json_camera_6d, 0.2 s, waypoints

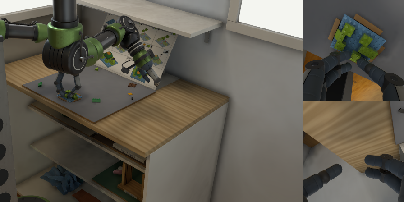R 10 -68 1519, 37 69 61, -44 -45 78, 35, tips 0 -27 129, 12 26 130, -12 26 130. L -340 -30 1610, -19 93 33, 96 25 -15, 9, tips 0 15 145, 12 -13 147, -12 -10 146. Base. Camera 779, 8 -88 -46
{"right": {"position": [0.010, -0.068, 1.519], "rotation": [-0.816, 0.561, -0.138, -0.441, -0.450, 0.777], "gripper": 0.035, "thumb": [0.000, -0.027, 0.129], "index": [0.012, 0.026, 0.130], "middle": [-0.012, 0.026, 0.130]}, "left": {"position": [-0.340, -0.030, 1.610], "rotation": [0.216, -0.287, 0.933, 0.958, 0.247, -0.145], "gripper": 0.009, "thumb": [0.000, 0.015, 0.145], "index": [0.012, -0.013, 0.147], "middle": [-0.012, -0.010, 0.146]}, "base": [0.000, 0.000, 0.000]}

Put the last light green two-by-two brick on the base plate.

{"right": {"position": [0.010, -0.068, 1.519], "rotation": [-0.816, 0.561, -0.138, -0.441, -0.450, 0.777], "gripper": 0.036, "thumb": [0.000, -0.027, 0.129], "index": [0.012, 0.026, 0.130], "middle": [-0.012, 0.026, 0.131]}, "left": {"position": [-0.338, -0.028, 1.614], "rotation": [0.200, -0.290, 0.936, 0.962, 0.240, -0.131], "gripper": 0.000, "thumb": [0.000, 0.012, 0.145], "index": [0.012, -0.009, 0.145], "middle": [-0.012, -0.009, 0.146]}, "base": [0.000, 0.000, 0.000]}
